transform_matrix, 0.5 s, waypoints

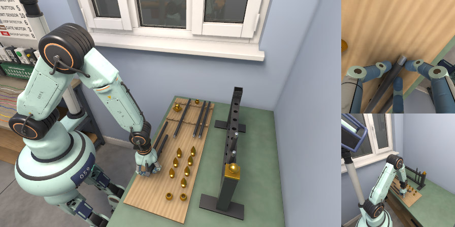R 370 85 33, 0 1 -100, -100 1 0, 28, tips 0 -22 147, 19 11 147, -19 11 147. Base. Camera 646 -309 787, -27 69 -67, 95 32 -5
matrix: -0.013 -1.000 -0.001 0.370 -1.000 0.013 0.006 0.085 -0.006 0.001 -1.000 0.033; gripper: 0.028; thumb: 0.000 -0.022 0.147; index: 0.019 0.011 0.147; middle: -0.019 0.011 0.147
base: 0.000 0.000 0.000

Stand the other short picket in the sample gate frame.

matrix: -0.013 -1.000 -0.001 0.370 -1.000 0.013 0.006 0.085 -0.006 0.001 -1.000 0.034; gripper: 0.000; thumb: 0.000 -0.002 0.139; index: -0.002 -0.002 0.135; middle: 0.004 -0.002 0.134
